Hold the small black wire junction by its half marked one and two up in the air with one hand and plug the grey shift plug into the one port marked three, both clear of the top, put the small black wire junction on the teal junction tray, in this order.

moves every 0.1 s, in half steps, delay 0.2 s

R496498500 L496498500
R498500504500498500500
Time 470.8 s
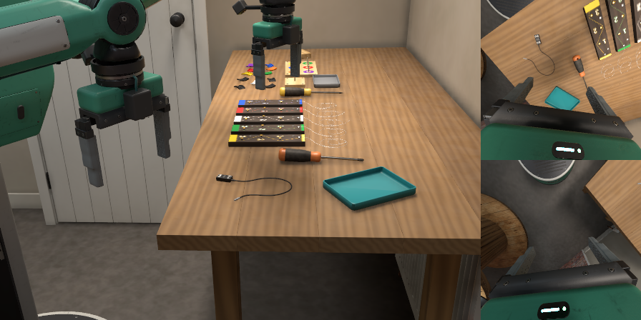C524 R459583424499600500567500575110e378538378 L520581529500600500567500574110e475520610

R503502512502494498490 L498500500500498500494
R511508525502486496500 L500504502
R518514538502476496488 L500506502500496500494
R526522556503466494500 L500510502500494500500
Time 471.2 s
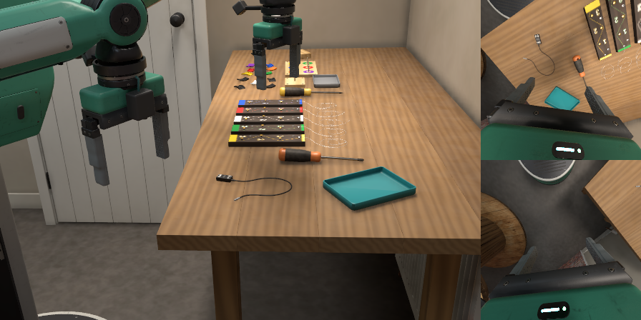C524 R459584426500600501564499577100e379538378 L520582529500600500566500575104e475520610

R534528573505458491486 L500514502500492500490
R539532582505452489500 L502516502500490500500
R544534590502448486486 L504520504500488498488
R544536594502446486500 L504524504500486498500
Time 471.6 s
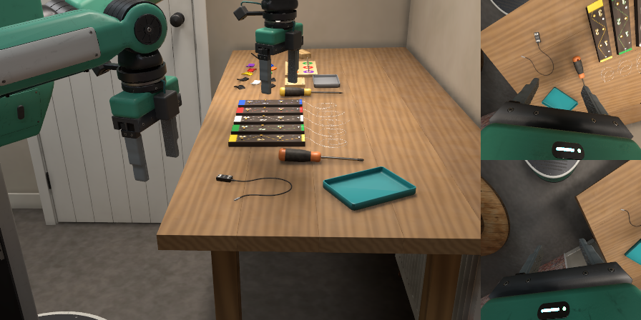C524 R467589440505600504540494592074e386542384 L521585529500600500562500578088e476520610

R544536594502446486486 L504526504500484500488
R546536594500446484500 L504526504500484500500
R546534592498448482486 L504526504500486500488
R544536590498448482500 L504528504500484500500
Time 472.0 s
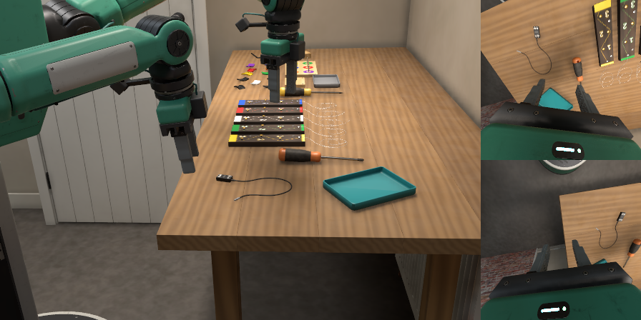C524 R478598461512599509498491600046e397548395 L523591530500600500553500585064e476521610

R544536590498448482492 L506528503500484500491
R539538582498456484500 L506524503500486500500
R534540571498464486496 L504522504500486498493
R531546561497472488500 L502520502500488498500
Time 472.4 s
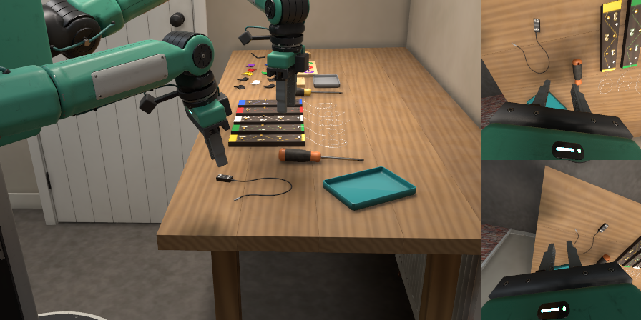C524 R488606481520597514459495591024e407554409 L524598530500600500543500590043e478522609

R526554556497482492500 L502518502500490500496
R521558546499490494500 L502514502500492500500
R516558535 L500510502500494500500
R511546523 L498506500500494500500
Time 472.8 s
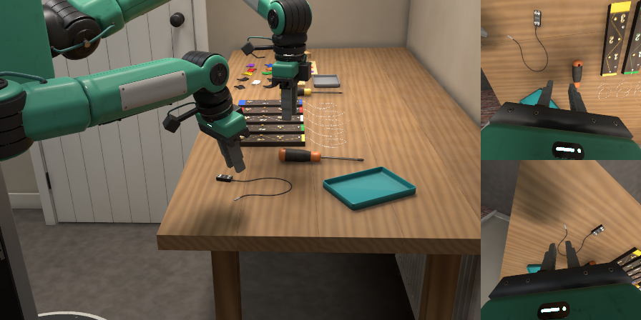C524 R495618495523596517442500581020e412560422 L526603531500600500534500594032e479523607

R505530513 L498502500
R501514508
L498498500500500500497
L496498500500500500497
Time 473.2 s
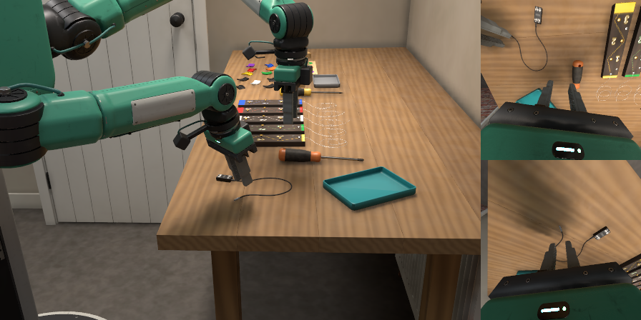C524 R498627500524596517441500581020e414566429 L526605531500600500531500595032e479523607

hold
hold
L498496500
hold
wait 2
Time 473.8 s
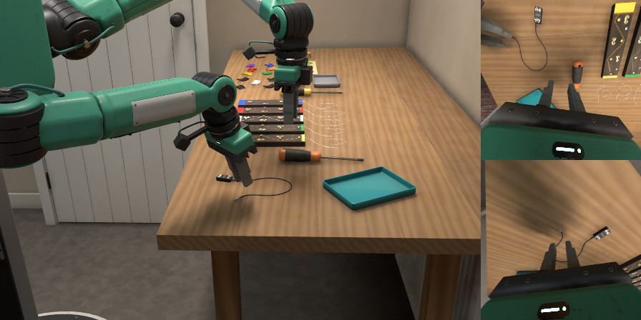C524 R498627500524596517441500581020e414566429 L527605531500600500531500595029e479523607

hold
hold
R496496500 L494496501
R494496501 L492494501
L494496501
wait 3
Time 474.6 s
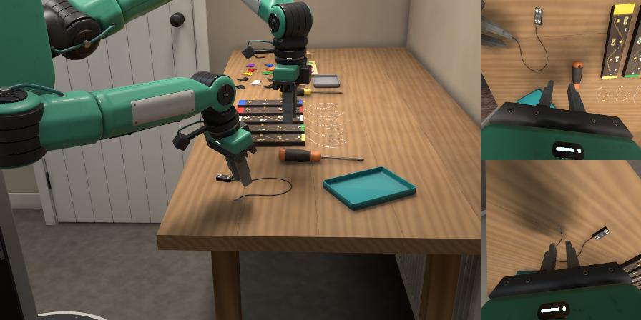C524 R498627500524596517441500581020e414566429 L526604531500600500531500595029e479523607

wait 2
R496500498
R496504498
R496506498
R494508499
R494508499
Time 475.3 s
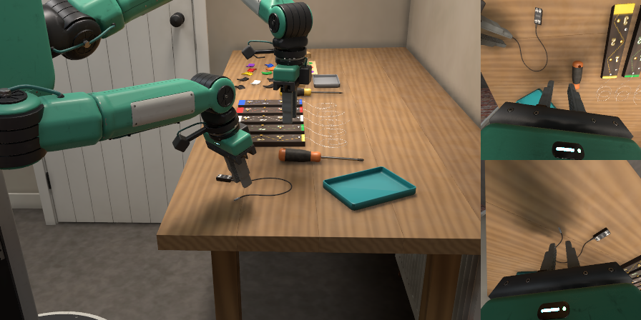C524 R497628500524596517441500581020e414566429 L526604531500600500531500595029e479523607

R494506501500502500500
R494506501
R496508500
R496508498
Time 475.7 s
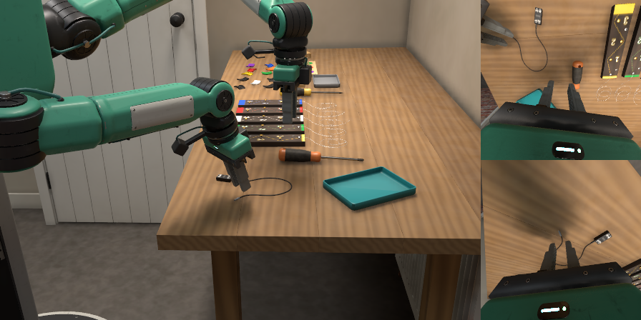C524 R497630500524596517442500581020e414567429 L526604531500600500531500595029e479523607

R496506498
R496506498
R496508500
R498508500
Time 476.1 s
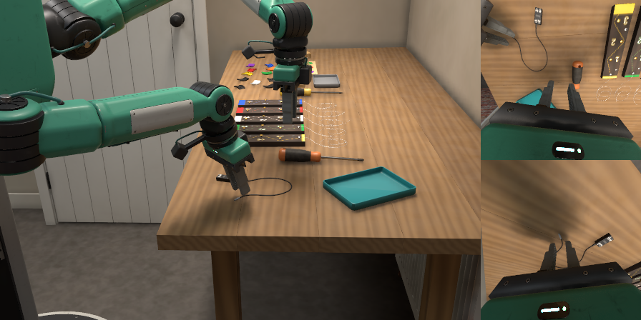C524 R496632499524596517442500582020e413569429 L526604531500600500531500595029e479523607

R498506500
R496506500
R496506500
R496504500
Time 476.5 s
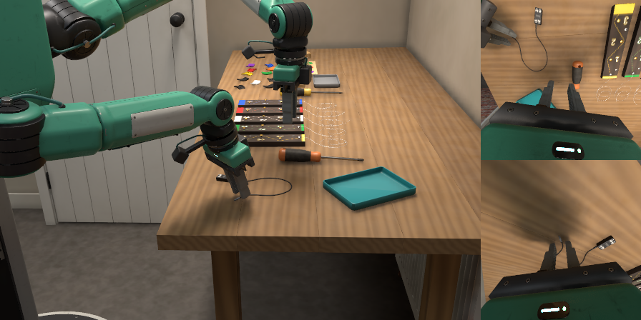C524 R497634499524596517442500582020e413570429 L526604531500600500531500595029e479523607

R498504500
R498504500
R496504498
R496504498
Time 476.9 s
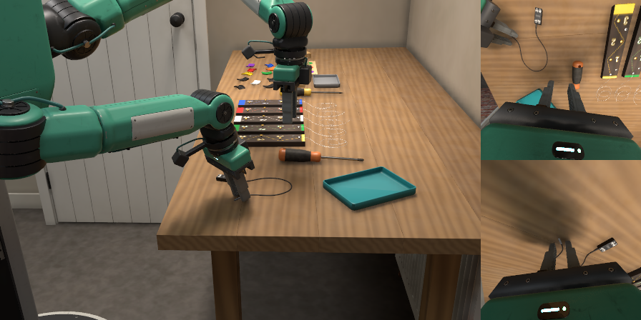C524 R497636500524596517442500582020e413570429 L526604531500600500531500595029e479523607

R498498500
hold
hold
R496498498
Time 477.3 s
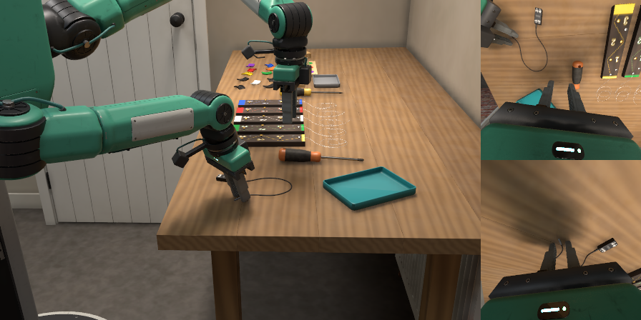C524 R497636500524596517442500582020e413571429 L526604531500600500531500595029e479523607

hold
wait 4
R498498498500500500480
hold
hold
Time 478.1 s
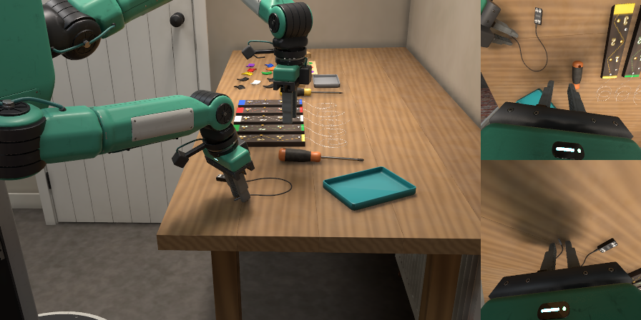C524 R496636500524596517442500582020e413571429 L526604531500600500531500595029e479523607

hold
R496492500
R496484500
R496472500502504502500 L492498499
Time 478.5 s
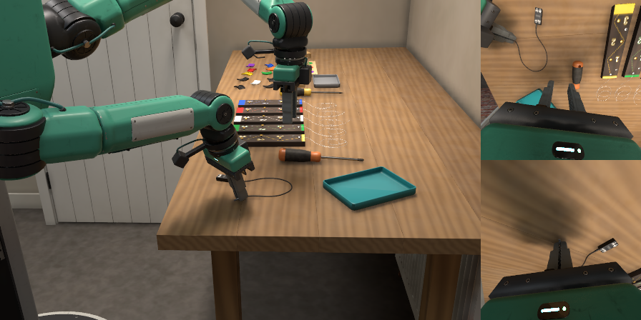C524 R496636499524596517442500582003e413571429 L526604531500600500531500595029e479523607

R496456498506508503500 L486502498
R493454495515520508500 L473506493
R491466489526536515500 L457512489500502500500
R488480485531544523500 L440518484500504500500
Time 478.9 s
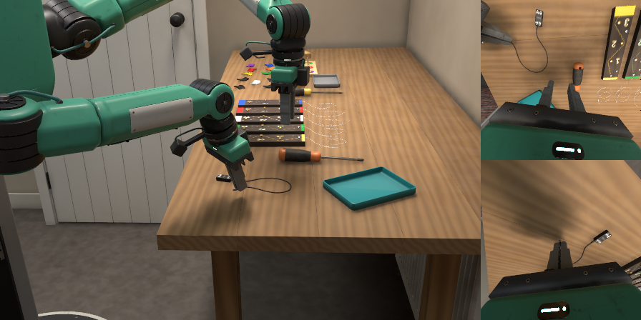C524 R496629499523595519447496584003e413568428 L524605531500600500531500595029e479523607

R488486485533548527500 L423524480
R489488487533548527500 L413530477500502500500
R486490485531546529500 L411532475500504500500
R486490483530546533500 L415538477
